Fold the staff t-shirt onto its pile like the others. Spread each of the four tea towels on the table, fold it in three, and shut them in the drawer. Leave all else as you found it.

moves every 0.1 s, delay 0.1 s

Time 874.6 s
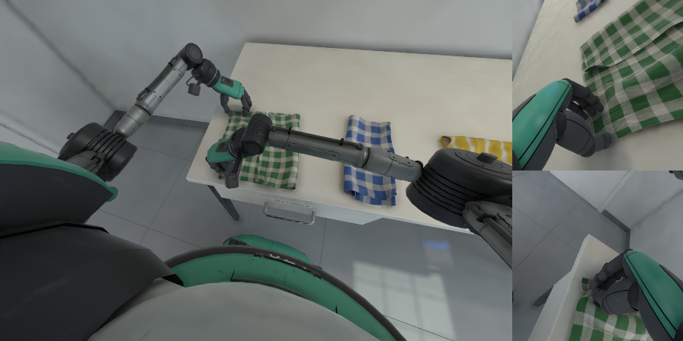C562 R469613309499600501405499531000t514548621i520556625m505549624r487549621l472551610e572562274 L476613370501600501400501498035t515478624i521428626m504428625r487428621l472426610e416569298 E517554

hold
Lt500497500i499504500m500503500r500502500l500502500
Lt500495500i499507500m500505500r500505500l500504500
Lm500505500
Lt500495500i500507500m500505500r500505500l500504500
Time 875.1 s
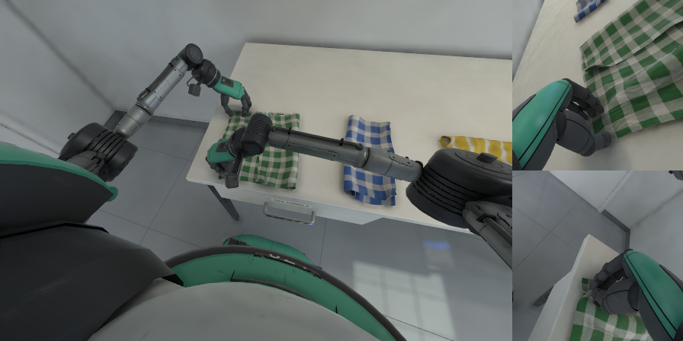C562 R469613310499600501405499532000t514548621i520556625m505549624r487549621l472551610e572562274 L476613371501600501400501498029t515476624i521432626m504431625r487431621l472428610e416569298 E517554

Lt500496500i500507500m500505500r500505500l500505500
Lt500495500i500507499m500505500r500505500l500505500
Lt500495500i500508499m500505500r500505500l500506500
Lt500495500i500507500m500505500r500505500l500506500
Lt500495500m500505500r500505500l500506500
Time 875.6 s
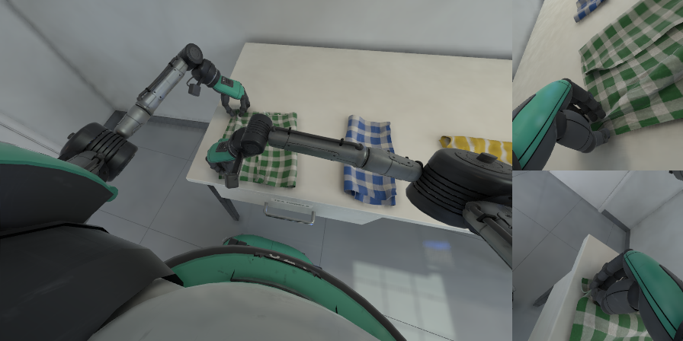C562 R469613310499600501405499532000t514548621i520556625m505549624r487549621l472551610e572562274 L476613371501600501400501498015t515471625i521442625m504439625r487439621l472436610e416569298 E517554

Lt500494500i500506500m500505500r500505500l500506500
Lt500494500i500507499m500505500r500505500l500506499
Lt500493499i500507498m500505500r500505500l500506499
Lt500492499i500506498m500505500r500505500l500506500
Lt500497499m500505500r500505500l500505500
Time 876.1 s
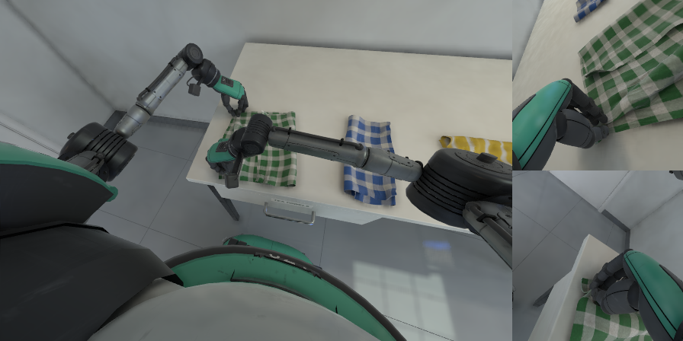C562 R469613310499600501405499532000t514548621i520556625m505549624r487549621l472551610e572562274 L476613371501600501400501498002t514466625i521451625m504447626r487447622l472446609e416569298 E517554

Lm500506499r500505500l500505500
Lt501495499i500501500m500504499r500504500
Lt502482495i499505498m500503498r500503500
Lt504469488i499511495m501506496
Lt505461481i498517491m501510494
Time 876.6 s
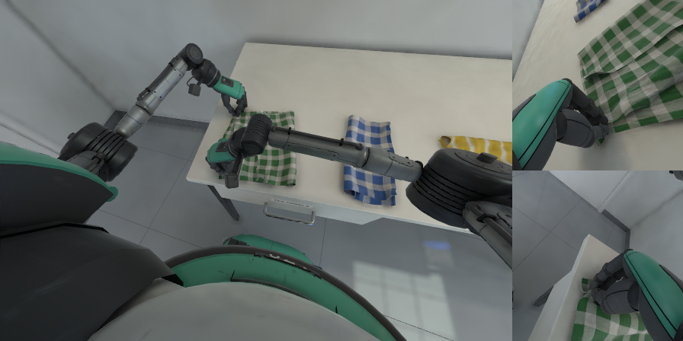C562 R469613310499600501405499531000t514548621i520556625m505549624r487549621l472551610e572562274 L476613371501600501400501498000t515463625i521453624m504449626r487453622l472451609e416569298 E517554

hold
Lt505469483i496516492
hold
Lt506471484
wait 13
R501500500 L500500500
R501497501 L500497500e497496502
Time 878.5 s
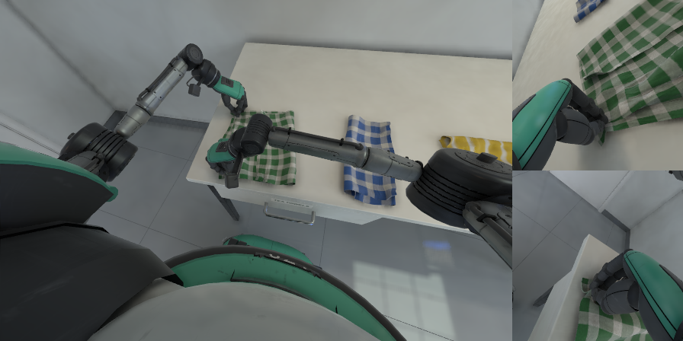C562 R469613310499600501405499531000t514548621i520556625m505549624r487549621l472551610e572562274 L476613371501600501400501498000t514456623i521452625m504449625r487453622l472451609e416569298 E517554

R501490501500500500500 L500491500i497518491
R502484501500500501500 L501485500500499500500
R503481501500500502500t505523487 L503481500
R504480500501500502500 L504481500500499501500
R506480500501500502500 L507482500m501508496
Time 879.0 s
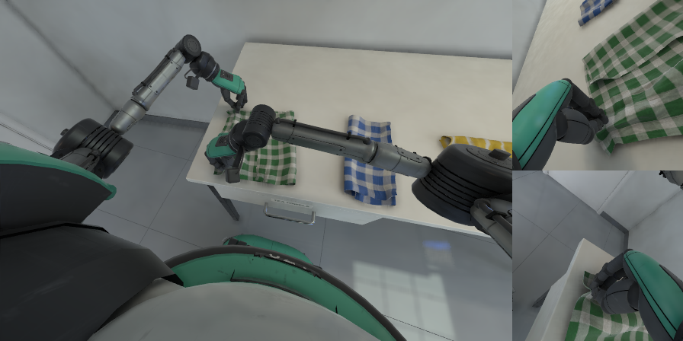C562 R470606310497600501405497531000t514549621i520556625m505549624r487549621l472551610e575559275 L477606370500600501400500497000t513452621i522452625m504451624r487453622l472451609e415566299 E517554

R510481499501500502500 L509483499500499501500
R513484499500500503500 L511484499t506476487i497515492m501507496r500496500l500497500
R513485498501500503500 L512486498500500501500l500496500
R510490498 L510490498t506474486i497516492m501508496
R506494498 L507493499500500501500t505481491i498512494m501506497l500498500
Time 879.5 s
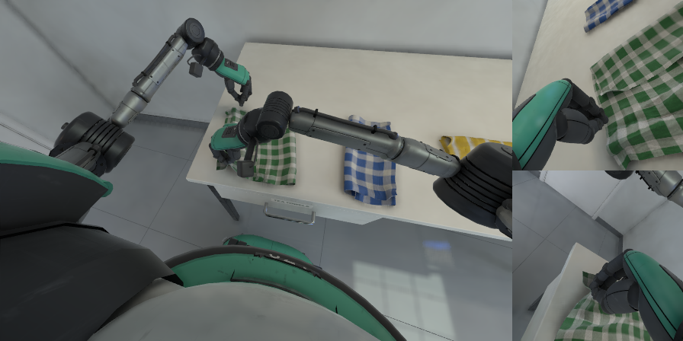C562 R476598309493600503405492531000t514549621i520556625m505549624r487549621l472551610e581557272 L482599370499600501400499496000t513452621i522452625m504451625r487450622l472448609e417564301 E517554

R503497499 Lt503490495i499508497m500504498
R501499500 Lt501499498i498503499m499501499
Lt499506501i497497501m499500500
hold
Lm500499501
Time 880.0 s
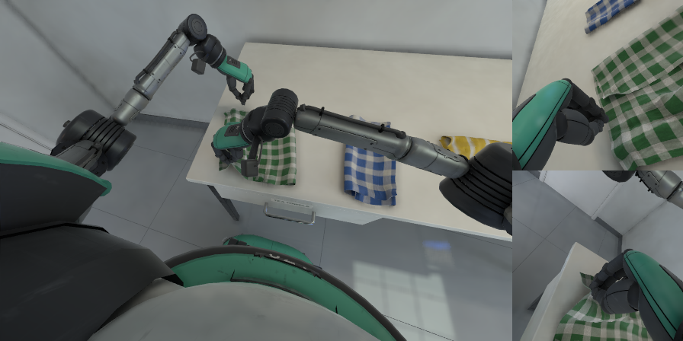C562 R476597309493600503405492531000t514549621i520556625m505549624r487549621l472551610e582557272 L483598370498600501400498496000t513454621i523451625m503450625r487449622l472447609e417564302 E517554

hold
Li501500500m499499500
L499500500t500508502i501495502m499495501r500495500l499496501
L498501500t500518502i502485503m499485502r500486501l498488501
L496502499t500525502i500478502m499482502r500482500l499481500
L493503499500499499500i500482500m500482500r500488499l501484499
L491503499t501511500i499486499m501490498r500491499
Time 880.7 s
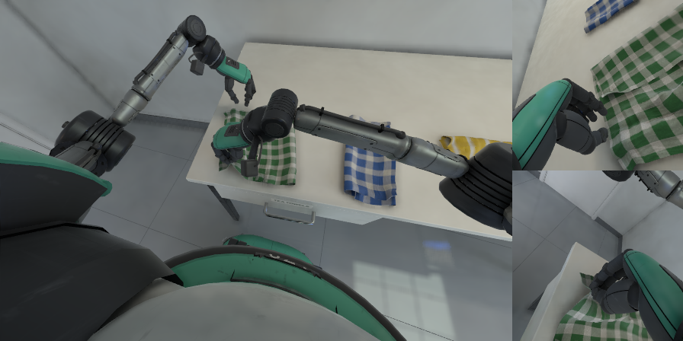C562 R476597309493600503405492531000t514549621i520556625m505549624r487549621l472551610e582557272 L481599370498600501400498496030t513476624i524431628m502431627r487433622l471430609e416564301 E517554

L490504499500499499500t501504500i498496498r500494500l501496500
L489504499t501501500m501499499
L489505499500499499500m501500500l500499500
L490504499
L490504499t501499501i499501500m501501500
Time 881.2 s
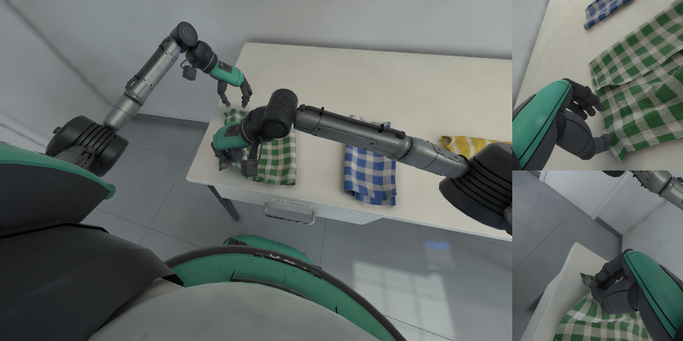C562 R476597309493600503405492531000t514549621i520556625m505549624r487549621l472551610e582557272 L476601369500600501400500494038t514480623i522427626m504427626r487427622l472426609e413565298 E517554

L490504499500499499500
L491503500
L494502499
L496502500
hold
